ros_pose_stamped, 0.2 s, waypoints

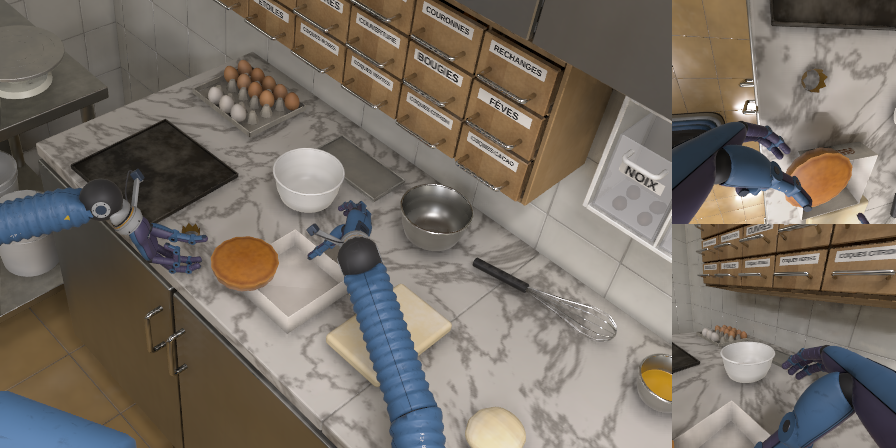R 892 289 128, 4 66 -75, 93 24 26, 116, tips 15 -27 139, 23 111 142, 6 111 142, -11 112 137. L 655 450 106, 69 -70 -17, 12 -12 99, 64, tips 15 -11 144, 23 -89 142, 6 -91 142, -9 -31 70. Camera -82 -590 1430, 54 48 -70, 72 -69 9
right_pose: {position: {x: 0.8924, y: 0.2894, z: 0.1276}, orientation: {x: -0.537, y: -0.766, z: -0.301, w: 0.187}}
right_gripper: {position: 0.1162}
right_thumb: {thumb_x: 0.0152, thumb_y: -0.0270, thumb_z: 0.1387}
right_index: {index_x: 0.0230, index_y: 0.1108, index_z: 0.1422}
right_middle: {middle_x: 0.0060, middle_y: 0.1110, middle_z: 0.1421}
right_ring: {ring_x: -0.0105, ring_y: 0.1116, ring_z: 0.1374}
left_pose: {position: {x: 0.6553, y: 0.4495, z: 0.1061}, orientation: {x: 0.708, y: 0.291, z: 0.246, w: 0.594}}
left_gripper: {position: 0.0638}
left_thumb: {thumb_x: 0.0151, thumb_y: -0.0109, thumb_z: 0.1444}
left_index: {index_x: 0.0234, index_y: -0.0886, index_z: 0.1420}
left_middle: {middle_x: 0.0061, middle_y: -0.0908, middle_z: 0.1417}
left_ring: {ring_x: -0.0088, ring_y: -0.0313, ring_z: 0.0701}

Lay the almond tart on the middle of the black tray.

right_pose: {position: {x: 0.8921, y: 0.2895, z: 0.1279}, orientation: {x: -0.538, y: -0.766, z: -0.301, w: 0.186}}
right_thumb: {thumb_x: 0.0159, thumb_y: -0.0273, thumb_z: 0.1391}
right_index: {index_x: 0.0231, index_y: 0.1107, index_z: 0.1422}
right_middle: {middle_x: 0.0061, middle_y: 0.1109, middle_z: 0.1421}
right_ring: {ring_x: -0.0106, ring_y: 0.1115, ring_z: 0.1375}
left_pose: {position: {x: 0.6551, y: 0.4492, z: 0.1065}, orientation: {x: 0.708, y: 0.291, z: 0.246, w: 0.594}}
left_gripper: {position: 0.0611}
left_thumb: {thumb_x: 0.0151, thumb_y: -0.0096, thumb_z: 0.1440}
left_index: {index_x: 0.0234, index_y: -0.0836, index_z: 0.1420}
left_middle: {middle_x: 0.0061, middle_y: -0.0858, middle_z: 0.1417}
left_ring: {ring_x: -0.0085, ring_y: -0.0314, ring_z: 0.0714}
